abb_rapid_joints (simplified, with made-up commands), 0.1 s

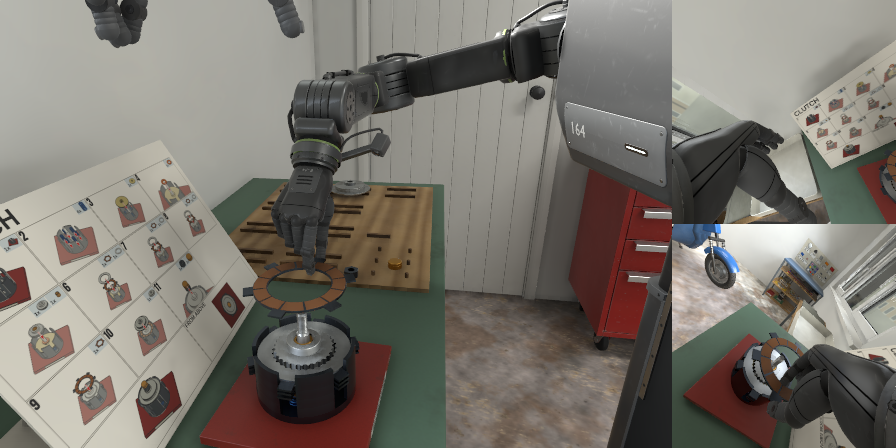R joints 75 32 -83 104 76 -56 3, 485 12 148, -1 -1 -100, 37 93 -1, 12, tips 13 22 104, 13 56 105, 6 38 53, -9 36 47, -18 35 42. L joints 144 48 -124 102 98 -67 49, 539 224 419, 0 0 -100, -100 0 0, 81, tips 13 10 103, 18 -89 104, 3 -90 105, -11 -90 102, -24 -88 86. Torso joints 792. Base. Camera 477 526 410, -4 -92 -38, -100 5 -3
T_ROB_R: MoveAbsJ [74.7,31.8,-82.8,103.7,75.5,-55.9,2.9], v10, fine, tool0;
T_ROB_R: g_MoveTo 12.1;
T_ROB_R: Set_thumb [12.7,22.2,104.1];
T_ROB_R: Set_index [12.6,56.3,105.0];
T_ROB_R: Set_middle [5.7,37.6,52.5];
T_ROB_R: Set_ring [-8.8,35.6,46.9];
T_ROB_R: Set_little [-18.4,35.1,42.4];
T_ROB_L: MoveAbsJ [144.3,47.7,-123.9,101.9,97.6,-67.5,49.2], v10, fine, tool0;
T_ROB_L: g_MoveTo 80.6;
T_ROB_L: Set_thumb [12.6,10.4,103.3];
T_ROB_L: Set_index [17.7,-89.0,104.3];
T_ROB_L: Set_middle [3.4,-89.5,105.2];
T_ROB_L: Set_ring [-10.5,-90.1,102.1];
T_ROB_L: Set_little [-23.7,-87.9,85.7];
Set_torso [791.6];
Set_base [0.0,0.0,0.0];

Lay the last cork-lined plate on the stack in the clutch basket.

T_ROB_R: MoveAbsJ [75.0,27.3,-83.0,100.5,77.0,-55.5,-0.5], v200, fine, tool0;
T_ROB_R: g_MoveTo 0.0;
T_ROB_R: Set_thumb [14.6,43.6,96.5];
T_ROB_R: Set_index [15.8,33.9,96.8];
T_ROB_R: Set_middle [5.7,37.7,52.4];
T_ROB_R: Set_ring [-9.0,35.7,46.8];
T_ROB_R: Set_little [-18.0,35.1,42.2];
T_ROB_L: MoveAbsJ [144.4,47.7,-123.8,101.9,97.7,-67.6,49.2], v10, fine, tool0;
Set_base [0.0,-0.1,0.0];
